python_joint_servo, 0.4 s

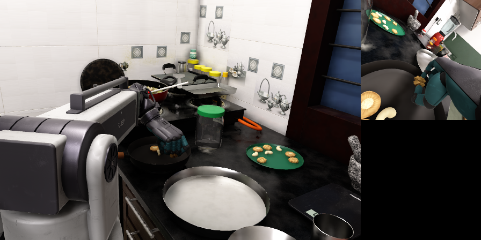R joints -55 84 38 -43 -103 112, 433 306 879, 9 -14 -99, 50 -85 17, 6, tips 18 28 104, 18 66 105, 7 33 72, -8 29 66, -17 31 59. Torso joints 614. Base. Camera 18 -405 1319, 48 80 -35, 86 -50 5
arm.servo_j([-0.954, 1.463, 0.038, -0.748, -1.792, 1.950])
arm.gripper.move(0.006)
arm.move_thumb(0.018, 0.028, 0.104)
arm.move_index(0.018, 0.066, 0.105)
arm.move_middle(0.007, 0.033, 0.072)
arm.move_ring(-0.008, 0.029, 0.066)
arm.move_little(-0.017, 0.031, 0.059)
torso.move(0.614)
base.move(0.000, 0.000, 0.000)

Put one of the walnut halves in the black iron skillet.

arm.servo_j([-0.980, 1.429, 0.038, -0.735, -1.797, 1.986])
arm.gripper.move(0.005)
arm.move_middle(0.007, 0.032, 0.073)
arm.move_ring(-0.008, 0.028, 0.066)
